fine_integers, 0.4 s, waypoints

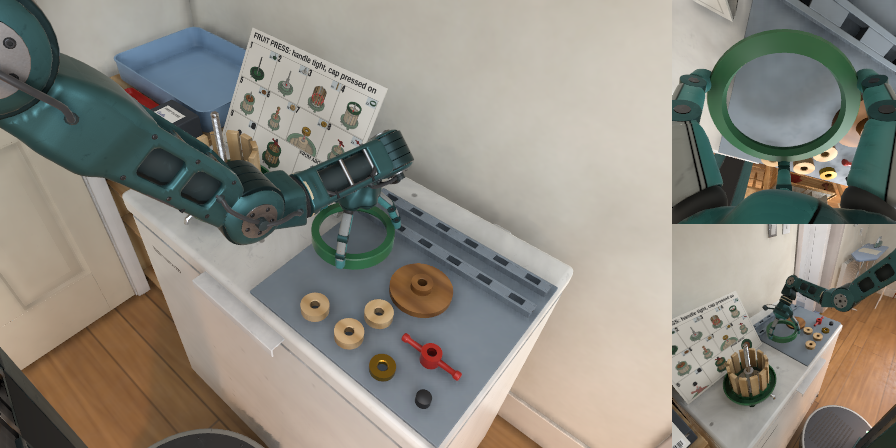R 531 81 74, 0 1 -100, 12 -99 -1, 148, tips 0 -89 149, 77 45 149, -76 44 150. Base. Camera 88 -459 789, 42 57 -71, 81 -59 1
53118,8088,7350,-31301,-1813,-56,14780,0,-8857,14921,7715,4454,14900,-7593,4384,14991,0,0,0

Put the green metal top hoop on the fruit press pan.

51410,14921,15585,-31265,-1918,10,14549,0,-6280,15509,3852,2233,15665,-3784,2236,15682,1,-1,11
